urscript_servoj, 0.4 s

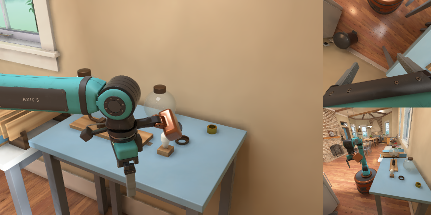R joints 26 2 88 0 90 -26, 615 -273 190, 0 0 -100, 0 100 0, 110. Base. Camera 507 -897 698, 28 85 -44, 95 -32 -1
servoj([0.4576, 0.0355, 1.5377, 0.0013, 1.5678, -0.4577])
rq_move(0)
set_base([0.000, 0.000, 0.0000])

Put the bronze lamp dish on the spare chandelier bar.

servoj([0.4579, 0.0343, 1.5383, 0.0013, 1.5678, -0.4579])
set_base([0.094, -0.037, 0.0016])
